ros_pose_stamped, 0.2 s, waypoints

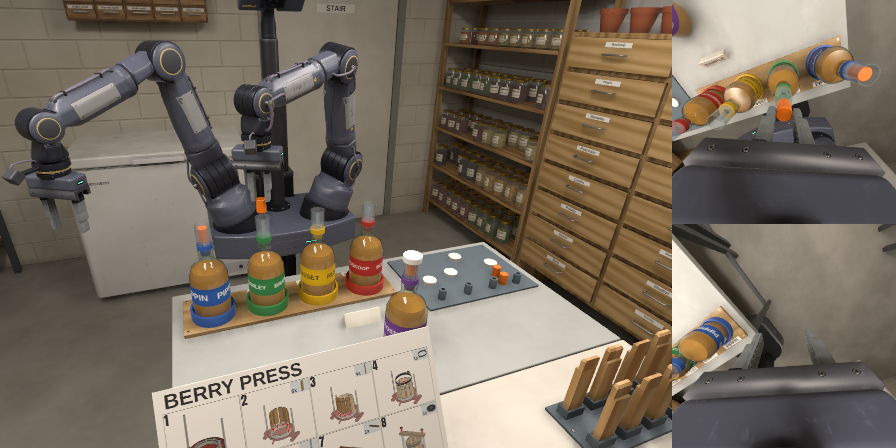R 280 -542 1031, 0 0 -100, -49 -87 0, 60. L 338 -117 1073, 0 0 -100, -41 -91 0, 23. Base. Camera 1269 -270 1447, -84 32 -43, 34 94 2
right_pose: {position: {x: 0.2799, y: -0.5419, z: 1.0314}, orientation: {x: -0.967, y: 0.256, z: 0.002, w: 0.000}}
right_gripper: {position: 0.0603}
left_pose: {position: {x: 0.3385, y: -0.1171, z: 1.0725}, orientation: {x: 0.978, y: -0.209, z: -0.002, w: 0.001}}
left_gripper: {position: 0.0232}
base: {forward: 0.0000, left: 0.0000, turn_left: 0.000}

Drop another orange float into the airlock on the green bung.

right_pose: {position: {x: 0.2801, y: -0.5421, z: 1.0312}, orientation: {x: -0.967, y: 0.256, z: 0.002, w: 0.000}}
left_pose: {position: {x: 0.3385, y: -0.1162, z: 1.0609}, orientation: {x: 0.978, y: -0.209, z: -0.002, w: 0.001}}
left_gripper: {position: 0.0200}
